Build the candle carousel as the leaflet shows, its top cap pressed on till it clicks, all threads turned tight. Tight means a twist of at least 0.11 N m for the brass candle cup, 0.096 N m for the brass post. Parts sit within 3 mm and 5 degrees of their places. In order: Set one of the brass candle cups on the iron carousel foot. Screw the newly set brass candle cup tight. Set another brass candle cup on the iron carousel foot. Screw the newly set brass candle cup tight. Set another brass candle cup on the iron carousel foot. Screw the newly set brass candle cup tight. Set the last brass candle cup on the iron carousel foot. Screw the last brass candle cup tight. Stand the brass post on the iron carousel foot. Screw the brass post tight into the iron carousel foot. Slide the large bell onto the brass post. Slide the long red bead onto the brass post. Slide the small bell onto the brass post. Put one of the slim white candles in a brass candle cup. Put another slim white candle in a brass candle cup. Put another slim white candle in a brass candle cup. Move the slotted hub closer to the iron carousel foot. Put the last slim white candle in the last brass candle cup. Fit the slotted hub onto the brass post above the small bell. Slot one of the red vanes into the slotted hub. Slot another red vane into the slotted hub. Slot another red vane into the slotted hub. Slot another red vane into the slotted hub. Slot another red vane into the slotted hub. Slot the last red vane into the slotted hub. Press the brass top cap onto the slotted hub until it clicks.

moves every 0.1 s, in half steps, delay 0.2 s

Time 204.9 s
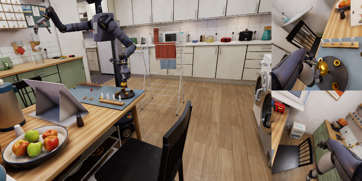C520 R282485650500600500415500447096t515488623i521606624m504606625r487607622l472604602e294476734 L468591563492600499475499597014t517473606i517433607m506456568r490460560l479460554e487534665

L481408510500502500500m500501504r500500502l501501504
L463424518500508500500r500500502l501500502
L438464530501524498500r500500502
L419504539502542497500r500500502e514484508
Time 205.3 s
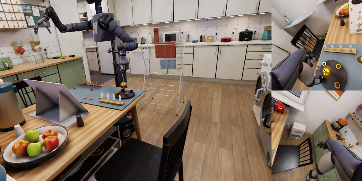C520 R282485650500600500415500447096t515488623i521606624m504606625r487607622l472604602e294476734 L466572565492600498476500597016t518475606i518432608m506457574r490460563l479461559e492530665

L410530544501546498500r500500502e511488509
L407536544501542498500
L409540545501540498500
L407540544498540499500
